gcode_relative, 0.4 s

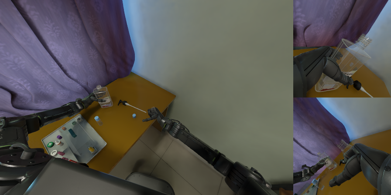R 457 118 870, -20 98 -7, 98 20 5, 29, tips 13 -12 102, 14 28 52, 4 31 57, -8 27 50, -20 33 46. L 530 433 848, 46 -85 -26, -88 -48 0, 72, tips 12 3 105, 17 -81 106, 3 -82 105, -11 -83 102, -24 -82 89. Base. Head 14 49. Camera 129 21 1397, 64 16 -75, 25 -97 0

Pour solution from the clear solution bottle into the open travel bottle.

T1 G91 G1 X0.0 Y0.0 Z0.0 A0.0 B0.0 C0.0 S33.2
T2 G91 G1 X0.0 Y0.0 Z0.0 A0.0 B0.0 C0.0 S45.1
T2 M100 (thumb) -0.4 -14.3 0.2
T2 M100 (index) 0.0 13.9 0.1
T2 M100 (middle) 0.1 16.1 0.0
T2 M100 (ring) 0.1 17.2 0.0
T2 M100 (little) 0.0 12.0 3.9
